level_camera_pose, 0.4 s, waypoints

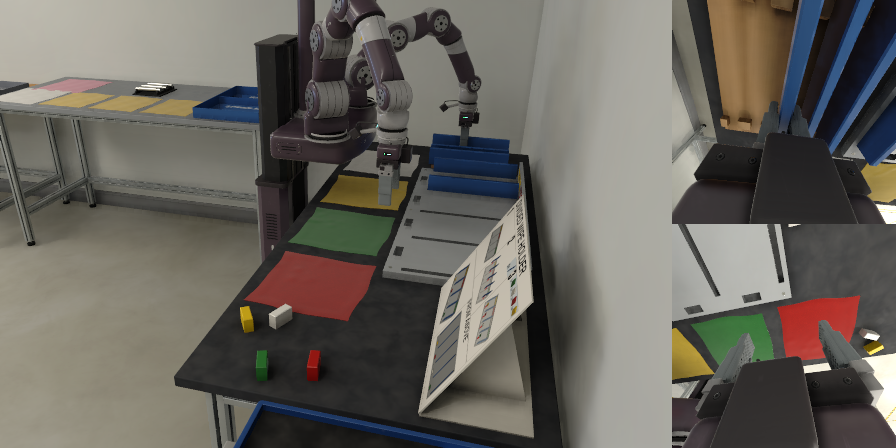R 127 505 1216, 0 100 0, -27 0 -96, 94. L 491 652 2061, 1 100 0, -27 0 -96, 18. Base. Camera 1567, 0 44 90, 100 0 0
R532626554500600500473500404094 L623663765501600500473500404018 B500500500

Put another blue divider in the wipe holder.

L620648753501600500473500404000
